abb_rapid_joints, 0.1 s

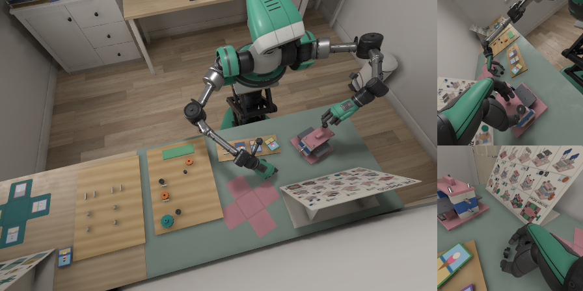R joints 83 48 -69 84 108 -59 -1, 586 -114 21, -31 41 -86, 80 60 0, 25, tips 15 19 124, 15 74 125, 7 44 74, -10 40 66, -22 39 59. L joints 135 63 -107 101 133 -74 -49, 481 193 167, 0 0 -100, -11 99 0, 34, tips 16 -22 124, 24 -71 125, 6 -72 125, -10 -41 67, -21 -39 60. Torso joints 173. Base. Camera 886 -415 1021, -43 7 -90, 24 97 -4
T_ROB_R: MoveAbsJ [83.0,48.0,-68.9,83.8,107.9,-59.2,-1.2], vmax, fine, tool0;
T_ROB_R: g_MoveTo 24.8;
T_ROB_R: Set_thumb [14.9,19.3,124.3];
T_ROB_R: Set_index [14.6,74.4,124.9];
T_ROB_R: Set_middle [6.7,43.7,74.0];
T_ROB_R: Set_ring [-10.3,40.4,65.7];
T_ROB_R: Set_little [-21.7,39.2,59.5];
T_ROB_L: MoveAbsJ [134.8,63.1,-106.7,100.8,133.2,-74.1,-48.6], vmax, fine, tool0;
T_ROB_L: g_MoveTo 34.4;
T_ROB_L: Set_thumb [15.6,-22.0,124.0];
T_ROB_L: Set_index [23.9,-71.2,125.0];
T_ROB_L: Set_middle [6.2,-71.8,124.9];
T_ROB_L: Set_ring [-9.8,-40.5,66.5];
T_ROB_L: Set_little [-20.9,-38.8,59.8];
Set_torso [172.7];
Set_base [0.0,0.0,0.0];

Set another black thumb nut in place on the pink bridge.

T_ROB_R: MoveAbsJ [79.6,46.2,-65.7,77.7,116.0,-61.8,-5.4], vmax, fine, tool0;
T_ROB_R: g_MoveTo 24.5;
T_ROB_R: Set_thumb [14.8,19.4,124.3];
T_ROB_R: Set_index [14.6,74.3,124.9];
T_ROB_R: Set_middle [6.7,43.7,74.1];
T_ROB_R: Set_ring [-10.4,40.2,64.9];
T_ROB_R: Set_little [-21.5,39.3,59.5];
T_ROB_L: g_MoveTo 34.3;
T_ROB_L: Set_thumb [15.8,-21.9,124.3];
T_ROB_L: Set_index [24.0,-71.4,125.1];
T_ROB_L: Set_ring [-9.9,-40.6,66.5];
T_ROB_L: Set_little [-20.6,-38.7,59.8];
Set_base [-0.2,-0.1,0.0];
